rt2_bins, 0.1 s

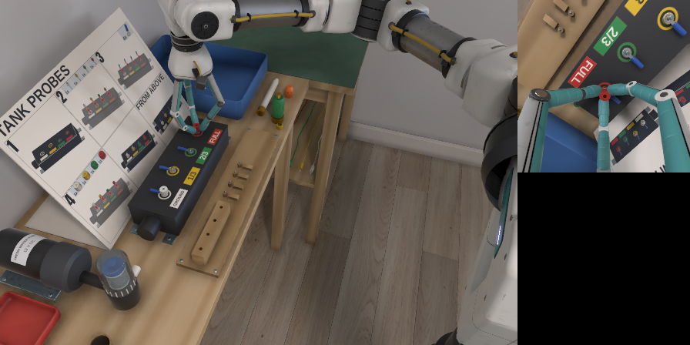R 651 -218 80, 0 0 -100, 96 29 0, 9, tips 0 -9 199, 10 6 199, -10 6 199. Base. Camera 204 397 741, 29 -61 -73, -90 -44 1

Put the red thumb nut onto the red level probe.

0 128 128 128 128 128 85 255 128 128 128 128 128 128 128 128 128 128 128 128
